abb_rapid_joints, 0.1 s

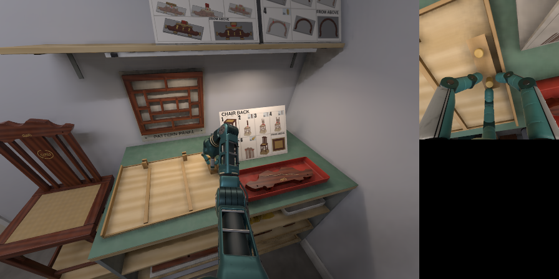R joints -64 60 61 35 -95 129, 287 565 60, 1 4 -100, 59 -81 -3, 29, tips 0 -23 153, 20 11 152, -20 11 153. Torso joints 497. Base. Head 67 36. Camera 64 81 607, 32 74 -59, 92 -39 0
MoveAbsJ [-63.7,59.5,60.6,35.4,-95.1,128.5], vmax, fine, tool0;
g_MoveTo 29.3;
Set_thumb [0.0,-23.2,152.8];
Set_index [19.8,11.4,152.5];
Set_middle [-19.8,11.4,152.7];
Set_torso [496.6];
Set_base [0.0,0.0,0.0];
Set_head [66.9,36.0];

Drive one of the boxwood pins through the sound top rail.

MoveAbsJ [-63.7,59.6,60.4,35.4,-95.1,128.5], vmax, fine, tool0;
g_MoveTo 19.8;
Set_thumb [0.0,-17.2,152.8];
Set_index [15.8,8.4,152.5];
Set_middle [-14.8,8.4,152.7];
Set_head [66.8,36.0];
